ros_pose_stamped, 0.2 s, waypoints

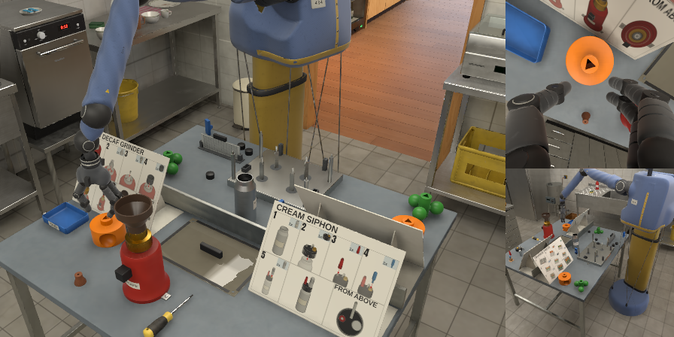R 171 -1100 154, -1 -1 -100, 76 64 -1, 64, tips 0 -44 177, 15 42 178, -15 42 178. Base. Camera 1567 -1576 1192, -65 54 -54, 64 77 -1
pose: {position: {x: 0.1711, y: -1.1002, z: 0.1542}, orientation: {x: -0.422, y: -0.907, z: 0.007, w: 0.001}}
gripper: {position: 0.0637}
thumb: {thumb_x: 0.0000, thumb_y: -0.0441, thumb_z: 0.1768}
index: {index_x: 0.0152, index_y: 0.0421, index_z: 0.1781}
middle: {middle_x: -0.0152, middle_y: 0.0421, middle_z: 0.1781}
base: {forward: 0.0000, left: 0.0000, turn_left: 0.000}

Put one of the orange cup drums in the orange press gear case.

pose: {position: {x: 0.1484, y: -1.0804, z: 0.1493}, orientation: {x: -0.422, y: -0.907, z: 0.003, w: 0.001}}
thumb: {thumb_x: 0.0000, thumb_y: -0.0433, thumb_z: 0.1767}
index: {index_x: 0.0152, index_y: 0.0424, index_z: 0.1781}
middle: {middle_x: -0.0152, middle_y: 0.0424, middle_z: 0.1781}
